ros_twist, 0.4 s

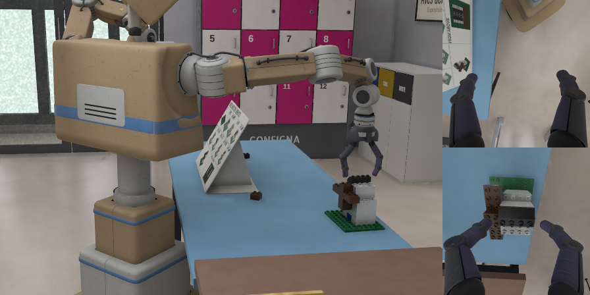R 423 -546 155, 0 0 -100, 74 -68 0, 79, tips 0 -48 146, 0 47 147. L 309 239 296, 0 0 -100, -86 50 0, 126, tips 0 75 146, 0 -73 147. Base. Camera -1117 -1133 629, 79 57 -24, 59 -81 1

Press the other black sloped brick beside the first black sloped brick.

right_twist: {linear: {x: 0.000, y: 0.000, z: 0.076}, angular: {x: 0.00, y: 0.00, z: 0.00}}
right_gripper: {position: 0.077}
right_thumb: {thumb_x: 0.000, thumb_y: 0.000, thumb_z: 0.000}
right_index: {index_x: 0.000, index_y: 0.000, index_z: 0.000}
left_twist: {linear: {x: -0.001, y: 0.001, z: 0.000}, angular: {x: 0.00, y: 0.00, z: 0.00}}
left_gripper: {position: 0.126}
left_thumb: {thumb_x: 0.000, thumb_y: 0.000, thumb_z: 0.000}
left_index: {index_x: 0.000, index_y: 0.000, index_z: 0.000}
cmd_vel: {linear: {x: 0.000, y: 0.000}, angular: {z: 0.000}}
